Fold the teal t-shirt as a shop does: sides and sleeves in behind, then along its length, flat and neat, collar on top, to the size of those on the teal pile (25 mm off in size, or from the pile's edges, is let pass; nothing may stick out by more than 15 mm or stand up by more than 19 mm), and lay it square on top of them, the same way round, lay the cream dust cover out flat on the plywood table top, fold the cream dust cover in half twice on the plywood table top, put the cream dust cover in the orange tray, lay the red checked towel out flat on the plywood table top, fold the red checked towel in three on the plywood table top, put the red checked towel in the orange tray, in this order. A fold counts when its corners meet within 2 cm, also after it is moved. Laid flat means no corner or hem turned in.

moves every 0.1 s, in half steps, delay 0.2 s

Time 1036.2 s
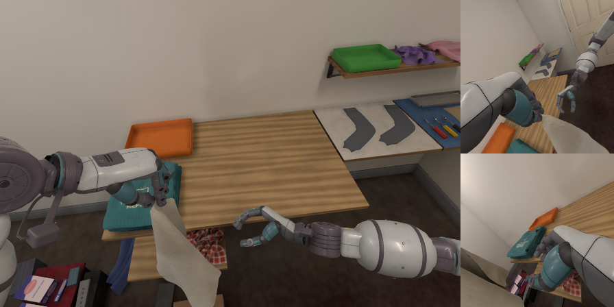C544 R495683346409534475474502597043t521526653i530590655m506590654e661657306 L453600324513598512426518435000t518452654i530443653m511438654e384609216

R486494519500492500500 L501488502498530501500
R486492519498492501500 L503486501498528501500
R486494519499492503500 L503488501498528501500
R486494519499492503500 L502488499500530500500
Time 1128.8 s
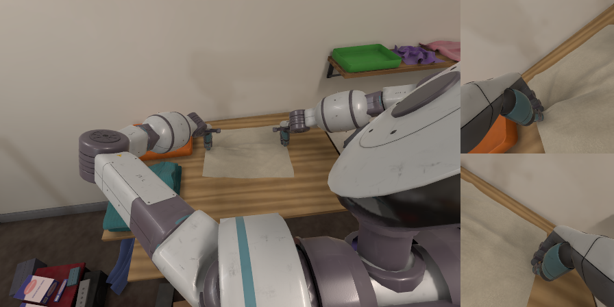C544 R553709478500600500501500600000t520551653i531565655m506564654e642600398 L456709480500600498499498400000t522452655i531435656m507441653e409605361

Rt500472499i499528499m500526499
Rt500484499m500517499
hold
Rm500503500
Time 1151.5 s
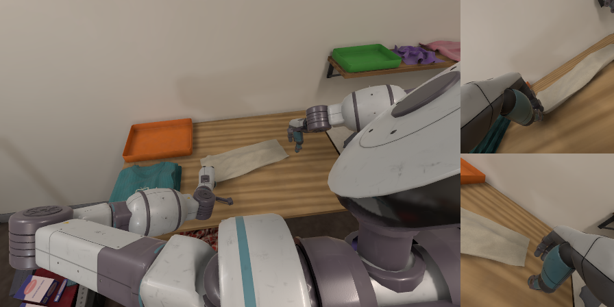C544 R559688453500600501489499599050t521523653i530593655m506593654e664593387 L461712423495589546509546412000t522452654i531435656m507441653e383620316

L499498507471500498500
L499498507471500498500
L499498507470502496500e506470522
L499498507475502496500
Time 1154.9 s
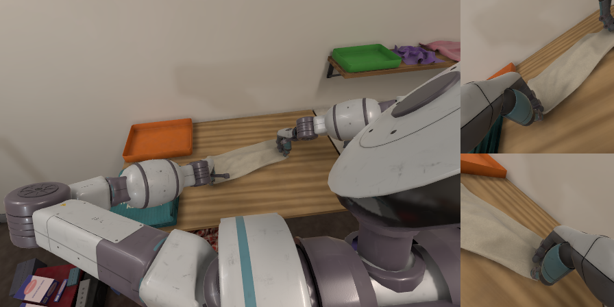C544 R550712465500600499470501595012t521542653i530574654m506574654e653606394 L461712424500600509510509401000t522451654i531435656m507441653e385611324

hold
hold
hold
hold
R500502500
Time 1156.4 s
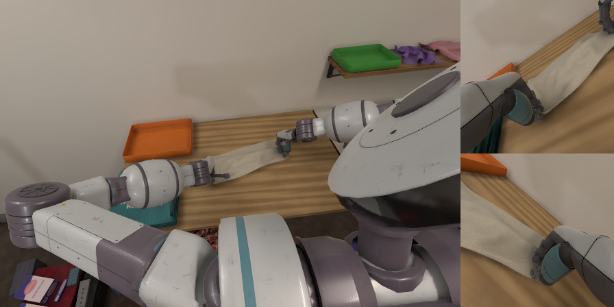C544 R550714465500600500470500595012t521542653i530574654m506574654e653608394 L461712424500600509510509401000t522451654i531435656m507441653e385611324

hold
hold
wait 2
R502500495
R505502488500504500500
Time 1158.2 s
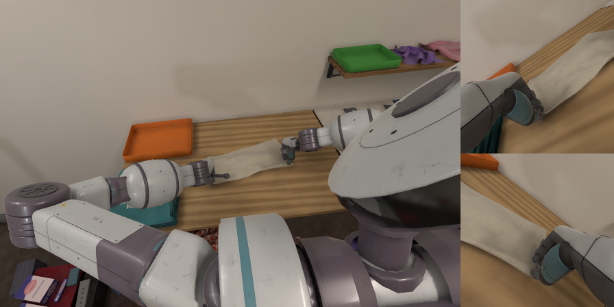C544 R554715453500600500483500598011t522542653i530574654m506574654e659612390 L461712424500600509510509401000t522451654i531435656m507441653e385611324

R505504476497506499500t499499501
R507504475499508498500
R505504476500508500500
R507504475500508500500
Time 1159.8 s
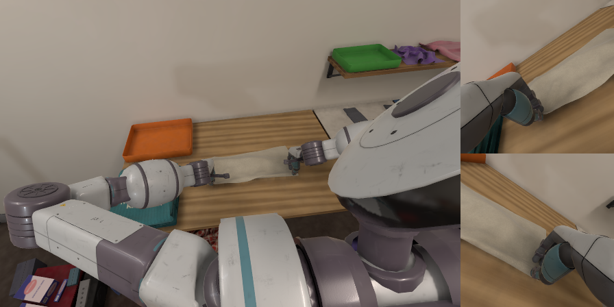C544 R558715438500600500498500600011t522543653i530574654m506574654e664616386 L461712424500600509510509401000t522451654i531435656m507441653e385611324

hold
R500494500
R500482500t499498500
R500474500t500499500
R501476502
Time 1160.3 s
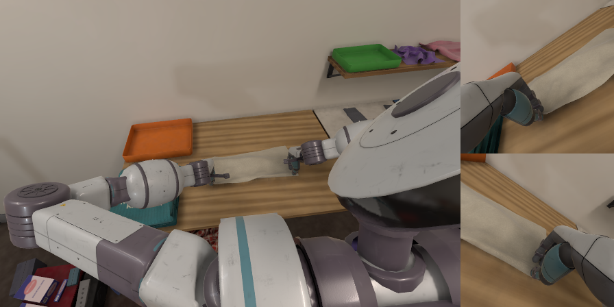C544 R558714437500600500498500600012t522542653i530574654m506574655e665616386 L461712424500600509510509401000t522451654i531435656m507441653e385611324

R499486503500496500500t500501500
R497492506500492500500
R496496509500490500500
R493498513500490500500
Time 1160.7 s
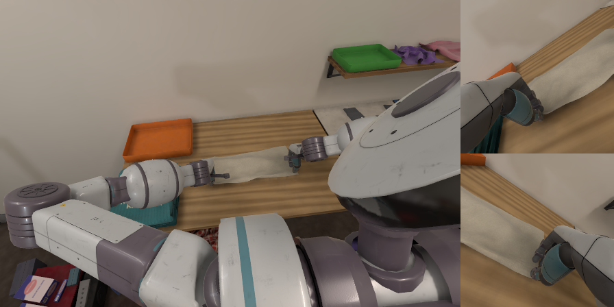C544 R558710438500600500496500600012t521541653i530574654m506574655e666614386 L461712424500600509510509401000t522451654i531435656m507441653e385611324

R493500513
R498500508500496500500e495494503
R499500503e497494502
Re500496500
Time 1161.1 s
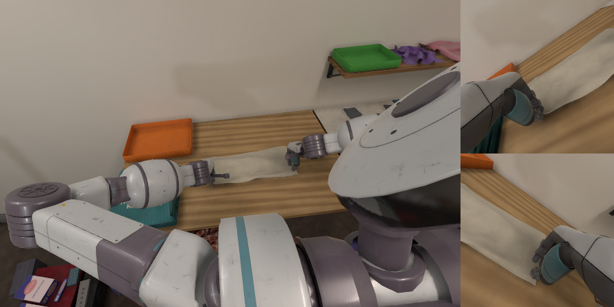C544 R557710440500600500491500600012t521542653i530574654m506574655e665613386 L461712424500600509510509401000t522451654i531435656m507441653e385611324

hold
hold
Rt500498500i500501500m500502500
R499500503t500495500i500505500m500505500
R498502505t500491500i500508500m500508500
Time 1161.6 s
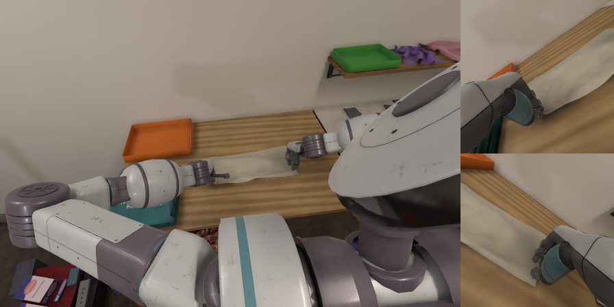C544 R557710440500600500490500600012t521542653i530575654m506575655e665612386 L461712424500600509510509401000t522451654i531435656m507441653e385610324

R497502506t500489500i500511500m500510500
R497504506t500489500i500511500m500511500
R498504505t500491500i500509500m500509500
R499506503
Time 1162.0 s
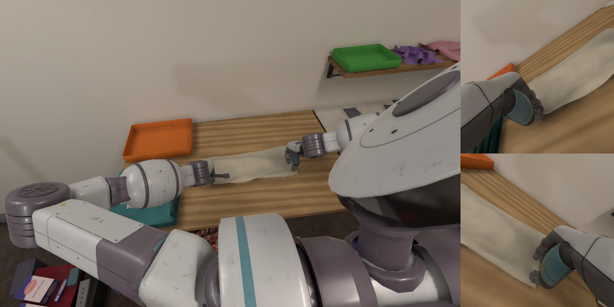C544 R556710441500600500490500600035t521530653i530586654m506586655e664613387 L461712424500600509510509401000t522451654i531435656m507441653e385610324

R499506503
R499508503
R501510502
R500510500
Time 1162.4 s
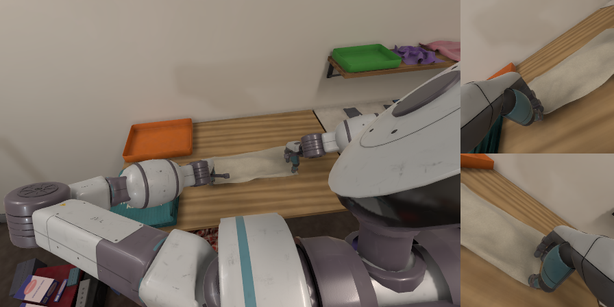C544 R556711442500600500490500600045t521525653i530591654m506591655e664614387 L461712424500600509510509401000t522451654i531435656m507441653e385610324

R499508498
R499506498
R500504500
hold
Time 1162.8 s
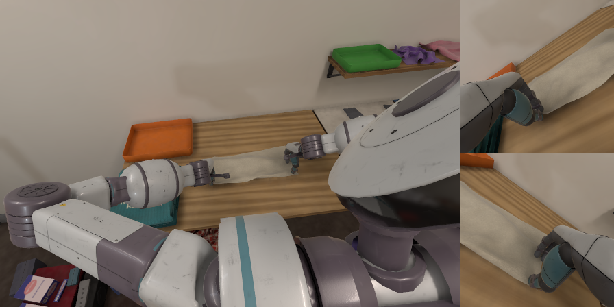C544 R556713442500600500490500600045t521525653i530591654m506591655e664615387 L461712424500600509510509401000t522451654i531435656m507441653e385610324

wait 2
R500502500
R500504500
R500508500
R500508500
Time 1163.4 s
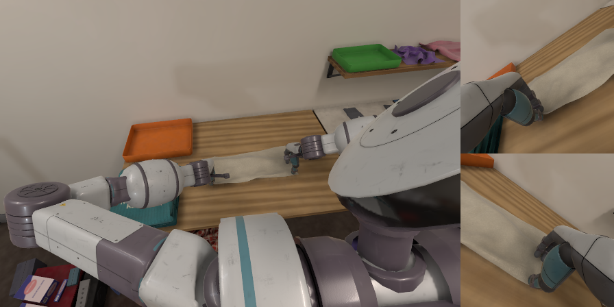C544 R556713442500600500490500600045t521525653i530591654m506591655e664615387 L461712424500600509510509401000t522451654i531435656m507441653e385610324

R500508500
R500506500
R500506500
R500508500m500501500
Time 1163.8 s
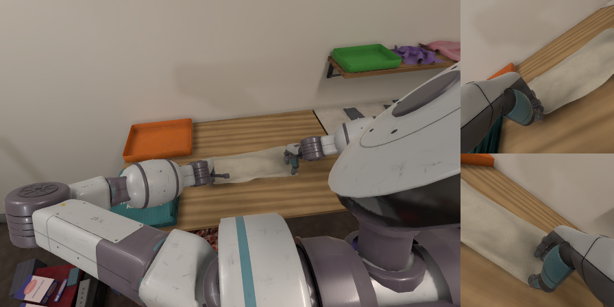C544 R556715442500600500490500600045t521525653i530591654m506591655e663616387 L461712424500600509510509401000t522451654i531435656m507441653e385610324

R500508500500500500500
hold
R500506500
hold
hold
Rt501500500m500502501
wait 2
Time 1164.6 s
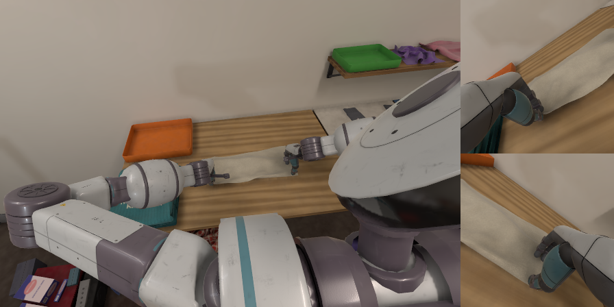C544 R556715442500600500490500600046t521525653i530591654m506591654e663616387 L461712424500600509510509401000t522451654i531435656m507441653e385610324

Rt501504500i500497500m500497500
R500508500t500505500i500496500m500496500
Ri500496500m500496500
Rt500505500i500496500m500496500
Rt501505500i500495500m500496500
Rt501506500m500496500
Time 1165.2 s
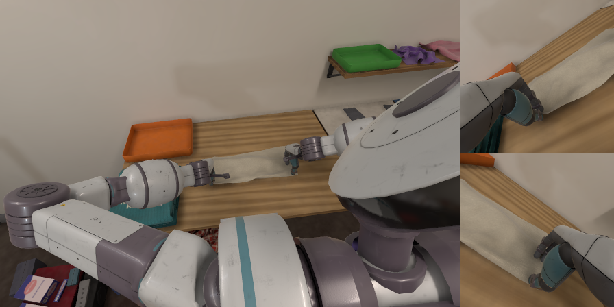C544 R556715442500600500490500599040t521526653i530587654m506586654e663616387 L461712424500600509510509401000t522451654i531435656m507441653e385610324

Rt501506500i500495500m500496500
R501506502t501507499i500495500m500496500
Rt501507499i500495500m500496500
Rt500507500i500495500m500496501
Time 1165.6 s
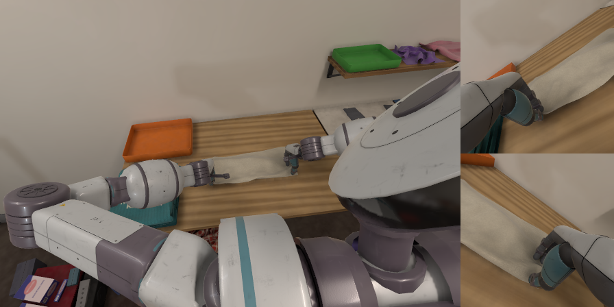C544 R556715442500600500490500599031t521529654i530581655m506581654e663616387 L461712424500600509510509401000t522451654i531435656m507441653e385610324

R502508499t500504500i500495500m500496500
Rt500504500i500495500m500496500
Rt500505500i500495500m500495500
Rt500505500i500494500m500496500
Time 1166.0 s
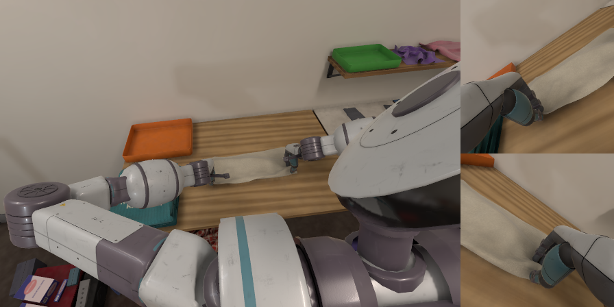C544 R556715442500600500490500599020t522535653i530576655m506576654e663616387 L461712424500600509510509401000t522451654i531435656m507441653e385610324

Rt500506500i500494500m500495500
Rt500507499i500494499m500495500
R501508502t500508499i500494499m500495500
Rt500508499i500494500m500495500
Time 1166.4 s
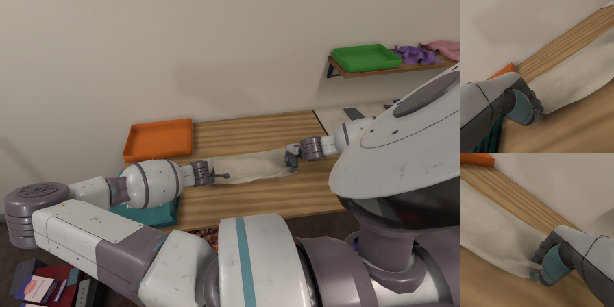C544 R556715442500600500490500599012t521538654i530569655m506571654e663616387 L461712424500600509510509401000t522451654i531435656m507441653e385610324

R501506502t500508499m500495500
Rt500503499i500493499m500495500
R503508501i500497499m500495500
Rt500507498i499495498m500499499
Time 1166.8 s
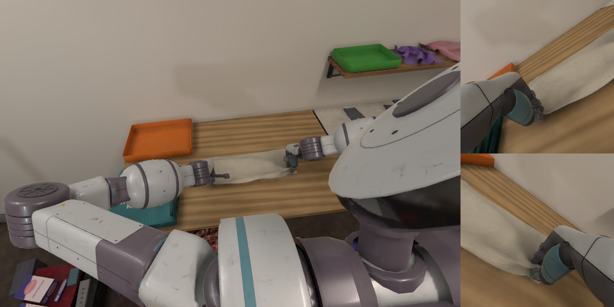C544 R556715442500600500490500600007t521539654i530566656m506566655e663616387 L461712424500600509510509401000t522451654i531435656m507441653e385610324

R502508499t502521494i499487495m500496497
Rt503535488i498478491m501492495
Rt505543482i498472487m501488494
Ri497476488
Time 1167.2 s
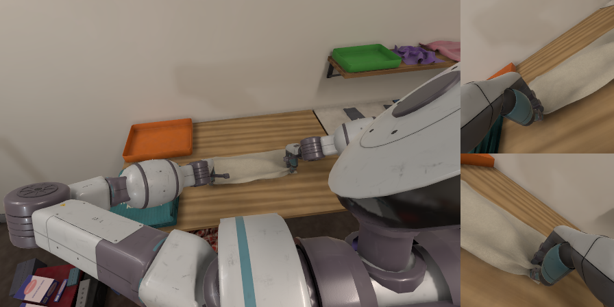C544 R556715442500600500490500600000t522542653i531562654m506564653e663617387 L461712424500600509510509401000t522451654i531435656m507441653e385610324

hold
R502508499t505539483i497476488
hold
Rm501489495
Rt505539482i498474487m501488494
hold
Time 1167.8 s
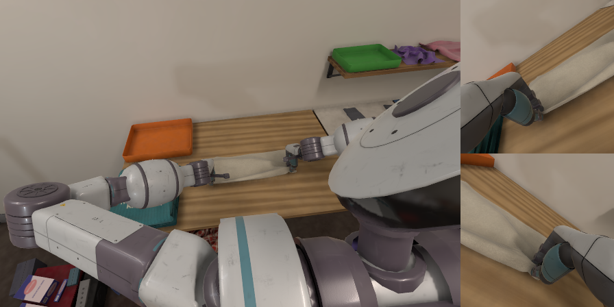C544 R556715442500600500490500599000t521544653i530562655m505563653e663617387 L461712424500600509510509401000t522451654i531435656m507441653e385610324

Rt505540482
Rm502492496
hold
hold
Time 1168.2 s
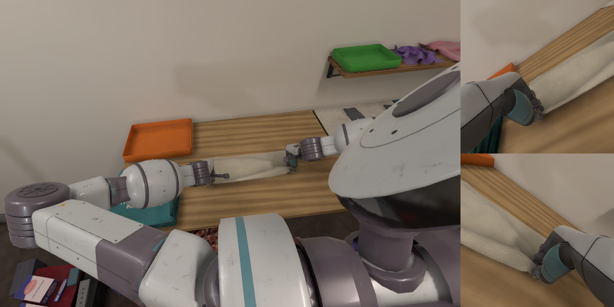C544 R556715442500600500490500599000t521544653i530562655m505558652e663617387 L461712424500600509510509401000t522451654i531435656m507441653e385610324

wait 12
R503502501 L499496503
R503494501 L500490504498500501500
R501482502 L501480506496500500500
R498470501 L503474505493500499500
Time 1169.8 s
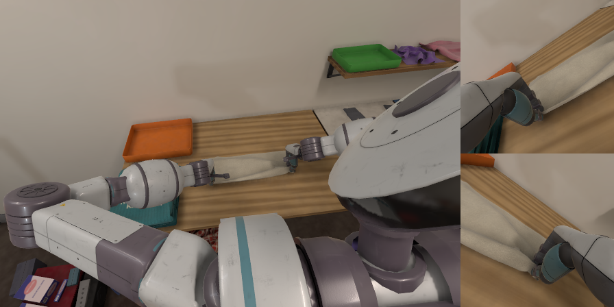C544 R556715442500600500490500600000t521544653i530562655m506559652e664616387 L461712424500600509510509401000t522451654i531435656m507441653e385610324

R498460501 L501468506493500499500
R498456501e507470501 L500464509493500499500
R499454503 L500460512493500499500
R499454503 L500460512493500499500
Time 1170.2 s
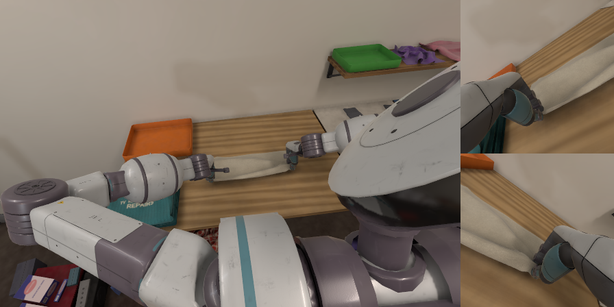C544 R555708442500600500490500599000t521545653i530562655m506559652e665613387 L462706425500600504510504401000t522451654i531435656m507441653e385607324

R499452503 L501458511494500501500e500476504
R499454503 L500456509e503478505
R500452504 L500454509e500480500
R497452504 L499454507e498478497
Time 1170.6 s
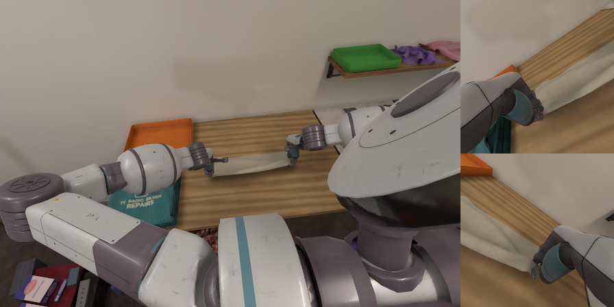C544 R555699443500600500490500600000t521545653i530562655m506559652e666607386 L462698427500600500510500401000t522451654i531435656m507441653e385603325

R497450504 L500452509
R498450505 L500450509
R499452507e502470499 L500452509
R499452507e502468499 L500450512
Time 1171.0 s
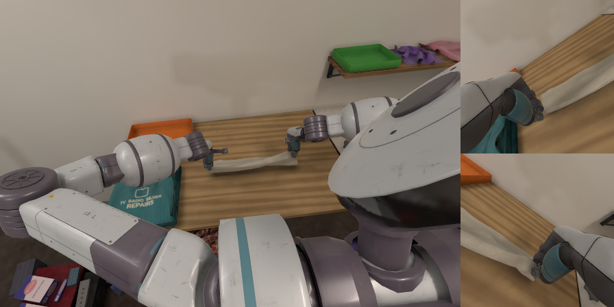C544 R555689443500600500490500599000t521545653i530562655m506559652e667602386 L462688429500600500510500401000t522451654i531435656m507441653e385599324

R499454507 L500452512
R499456507 L500454512
R499458510 L500458512
R499462510 L499462514
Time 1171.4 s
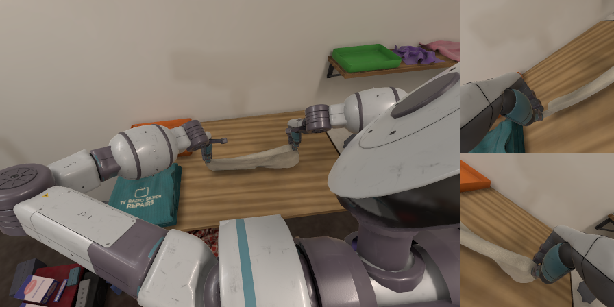C544 R555679445500600500490500599000t521545653i530562655m506558652e667597386 L462678431500600500510500401000t522451654i531435656m507441653e385596324

R499466514 L497464520e504482507
R498466517 L497464523e505478509
R498464524 L497464527
R498468529 L497468531
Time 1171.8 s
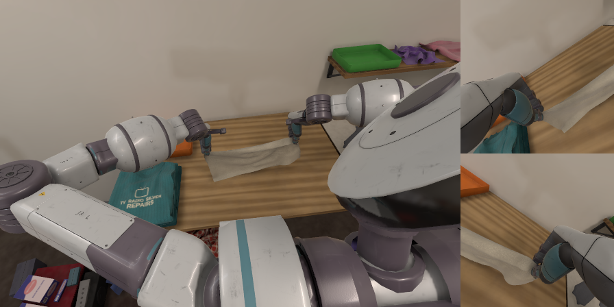C544 R555671447500600500490500599000t521545653i530562655m506559652e667593385 L461670434500600500510500401000t522451654i531435656m507441653e386593325

R497466536e485478506 L496466539
R496468537 L496468541
R496468541 L495470544
R497476543 L495476544
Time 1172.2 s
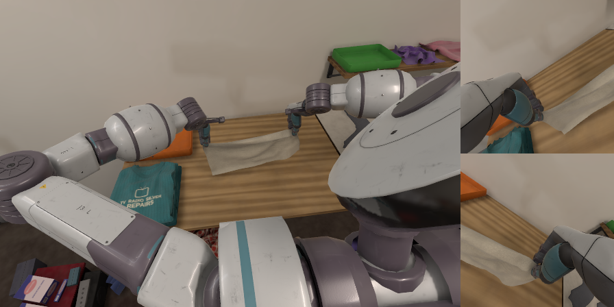C544 R554665453500600500490500599000t521545653i530562655m506559652e665589386 L461663441500600500510500401000t522451654i531435656m507441653e388589329

R496476546 L496476546
R496482546502500499500 L496480546
R495490544e479492512 L496490546
R495494544e479492512 L495494544e517490527
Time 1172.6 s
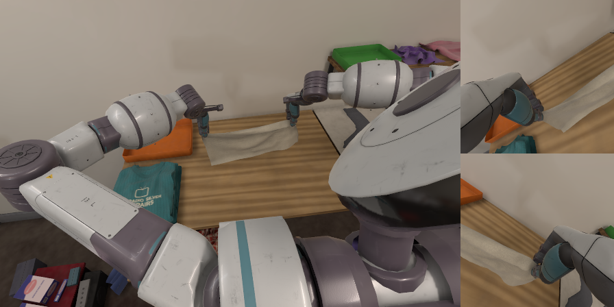C544 R553659462500600499490500599000t521545653i530562655m506559652e662588388 L460658450500600499510499401000t522451654i531435656m507441653e391588334

R497496543 L494498542
R496496541 L495496544503500501500
R498500542 L497502543
R497502543 L497502543
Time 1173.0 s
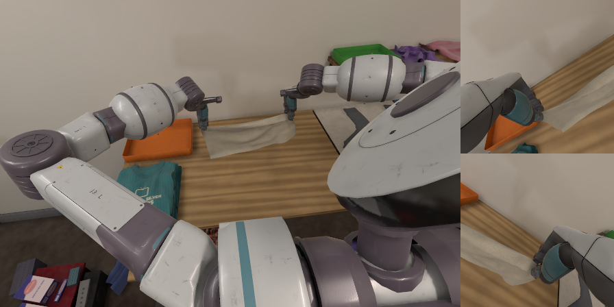C544 R552658471500600500490500599000t521545653i530562655m506559652e657588391 L459657459500600499510499401000t522451654i531435656m507441653e394587340

R495502544 L495500544
R495500544e476498511 L495500544
R498498545 L495500544
R496498546 L496500546
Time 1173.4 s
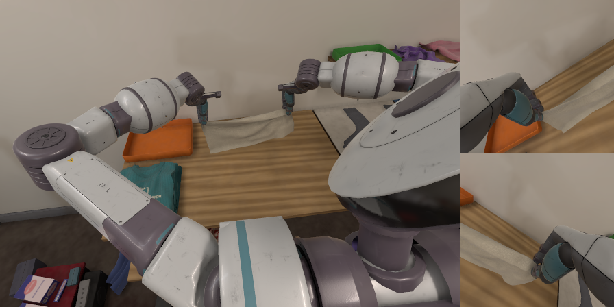C544 R551658480500600500490500599000t521545653i530562655m506559652e653589393 L458657468500600500510500401000t522451654i531435656m507441653e398587346

R495504544 L496502546
R496500546 L494500547e524496530
R495498549 L494498547
R497500548e470500512 L494498547
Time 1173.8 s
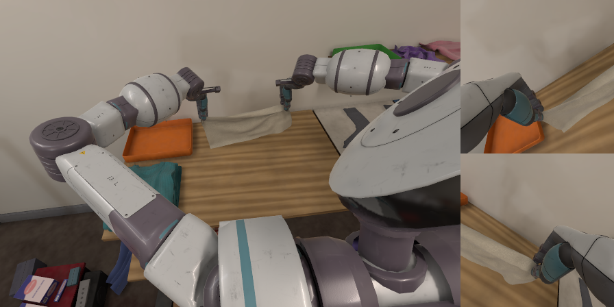C544 R550658489500600500490500599000t521545653i530562655m506559652e647590396 L457657477500600500510500400000t522451654i531435656m507441653e403587352

R495498549 L495498549
R495498549 L495500549
R496502550 L495502549
R494500551 L496500550
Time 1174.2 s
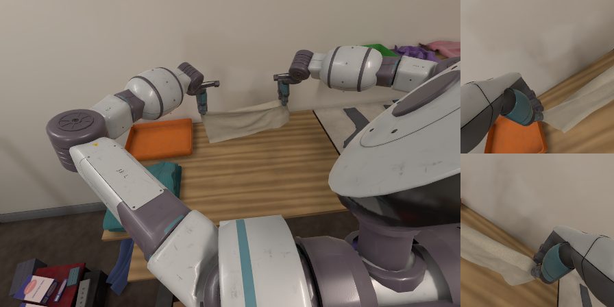C544 R549658499500600500490500599000t521545653i530562655m506559652e641591398 L456657487500600500510500400000t522451654i531435656m507441653e408588359

R494500547 L494500547
R495500540 L495500540e526502526
R499500531e473500508 L496500530e521496521
R498498522e480496505 L497498520e513500515
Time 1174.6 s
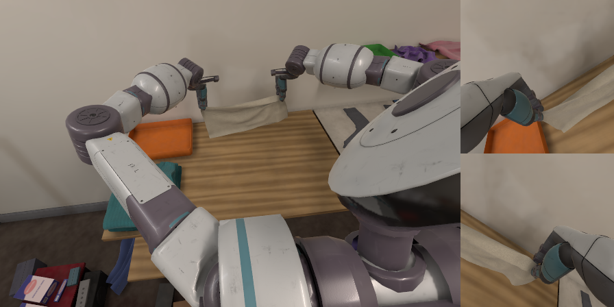C544 R548658509500600499490501599000t521545653i530562655m506559652e633593401 L455657497500600500510500401000t522451654i531435656m507441653e414589365

L499496510e507498505
R498502501 Le502504503
hold
R502504499
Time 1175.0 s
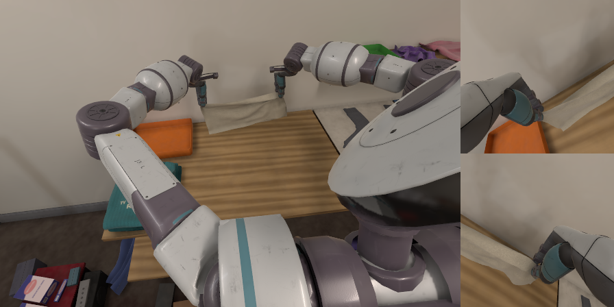C544 R548658512500600500490500599000t521545653i530562655m506558652e631592401 L455657500500600500510500400000t522451654i531435656m507441653e416589367

hold
hold
hold
hold
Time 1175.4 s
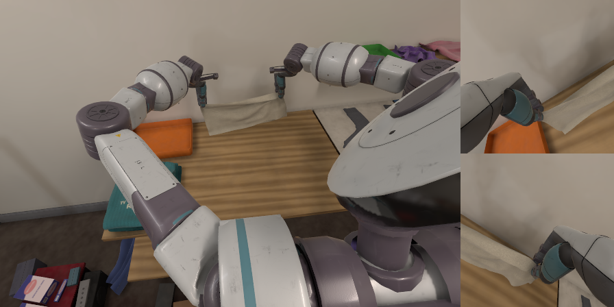C544 R548658512500600500490500599000t521545653i530562655m506558652e631593402 L455657500500600500510500401000t522451654i531435656m507441653e416589367

hold
hold
hold
hold
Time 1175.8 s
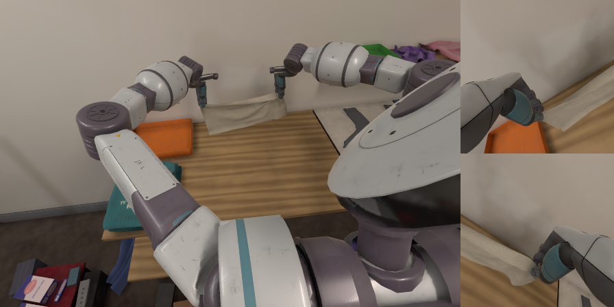C544 R548658512500600500490500599000t521545653i530562655m506558652e631593402 L455657500500600500510500400000t522451654i531435656m507441653e416589367

hold
hold
hold
hold
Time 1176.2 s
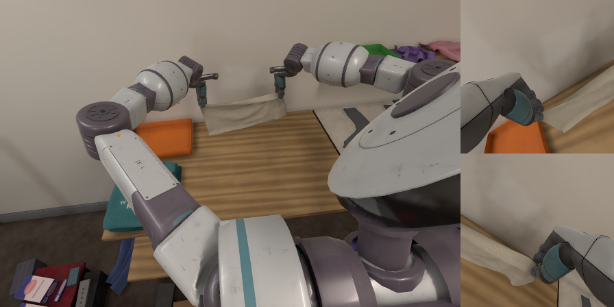C544 R548658512500600500490500599000t521545653i530562655m506558652e631593402 L455657500500600500510500400000t522451654i531435656m507441653e416589367

L502500499
R501500490 L502500492
R503502480 L501500481
R504502466 L502498467
R504502454 L505498456
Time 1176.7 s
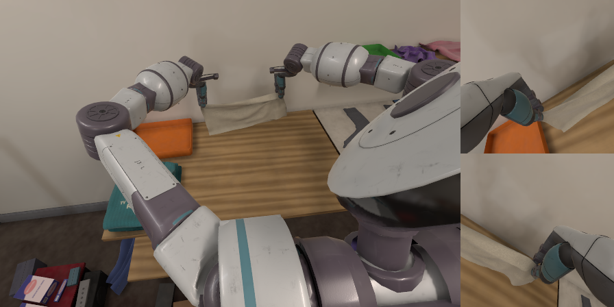C544 R548658511500600500490500599000t521545653i530562655m506559652e633593401 L455657499500600500510500400000t522451654i531435656m507441653e415589366

R505502444 L505498444e466486464
R506504437 L507498439
R507504434e545484482 L508498436
R507508432497500499500 L507502434
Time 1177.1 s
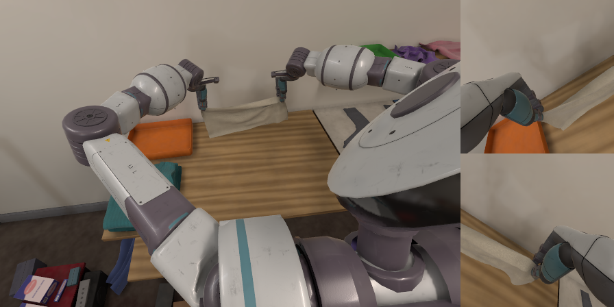C544 R549659502500600501490499599000t521545653i530562655m506559652e641592398 L456657490500600501510501401000t522451654i531435656m507441653e408587358

R506504433 L505500435
R506506433 L505498435
R505506435 L506498437497500499500e472494463
R507506434e534492483 L508498436e474492462
